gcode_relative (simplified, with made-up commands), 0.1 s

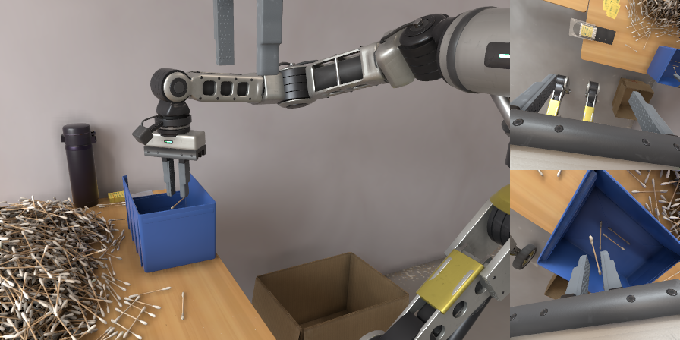R 465 -430 137, 0 0 -100, 76 -65 0, 19. L 466 -65 419, 0 0 -100, 0 -100 0, 110. Camera 644 377 453, -37 -87 -32, -92 40 0

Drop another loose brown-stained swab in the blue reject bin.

T1 G91 G1 X0.0 Y0.0 Z0.0 A0.0 B0.0 C0.0 S30.1
